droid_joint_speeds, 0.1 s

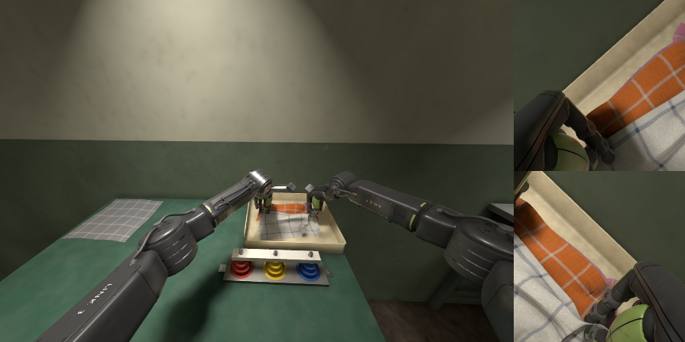R joints 90 32 -96 61 -96 48 -159, 684 -197 844, -1 7 -100, 97 23 0, 0, tips 15 35 123, 21 47 125, 7 51 125, -13 47 122, -28 49 109. L joints 80 -2 -70 42 47 -65 39, 690 -18 842, -1 -2 -100, -99 11 1, 0, tips 10 -54 116, 20 -37 120, 4 -61 125, -13 -47 121, -28 -48 109. Torso joints 306. Base. Camera 116 2 1306, 90 4 -44, 4 -100 0

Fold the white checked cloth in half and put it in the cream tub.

[-0.07, -0.11, 0.02, -0.22, 0.06, -0.04, -0.14, 1.00, 0.000, 0.000, 0.000, 0.000, 0.000, 0.000, 0.000, 0.000, 0.000, 0.000, 0.000, 0.000, 0.000, 0.000, 0.000, 0.04, -0.08, -0.18, -0.26, 0.18, 0.19, -0.07, 1.00, 0.000, 0.000, 0.000, 0.000, 0.000, 0.000, 0.000, 0.000, 0.000, 0.000, 0.000, 0.000, 0.000, 0.000, 0.000, 0.009, 0.000, 0.000, 0.00]
